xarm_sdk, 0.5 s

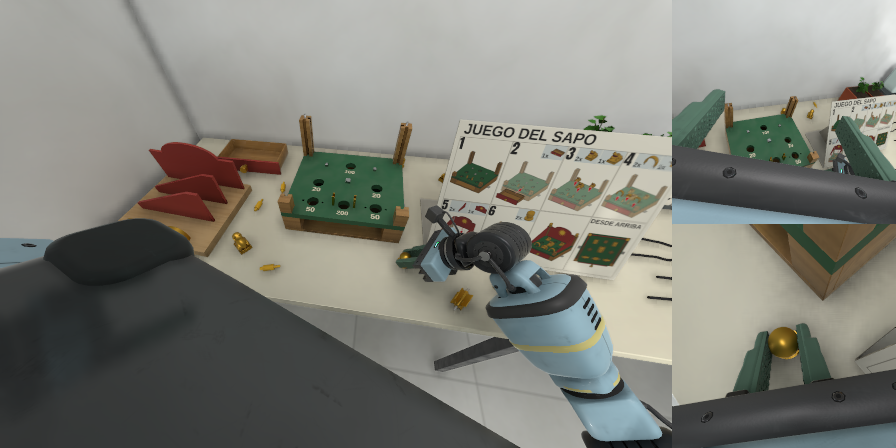R 500 16 25, 10 57 -81, 98 -18 0, 25. L 357 302 536, 95 -13 -29, -13 -99 1, 110. Base. Camera 181 36 503, 55 29 -78, 47 -88 0
right.set_servo_cartesian([500.1, 15.8, 24.9, 180.0, -35.7, 79.7])
right.set_gripper_position(196)
left.set_servo_cartesian([356.6, 302.2, 535.9, 177.1, -73.1, -4.7])
left.set_gripper_position(850)
base.move(0.0, 0.0, 0.0)

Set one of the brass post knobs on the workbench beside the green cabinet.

right.set_servo_cartesian([500.1, 15.9, 25.0, 179.9, -35.7, 79.7])
right.set_gripper_position(381)
left.set_servo_cartesian([356.5, 302.2, 536.2, 177.0, -73.1, -4.7])
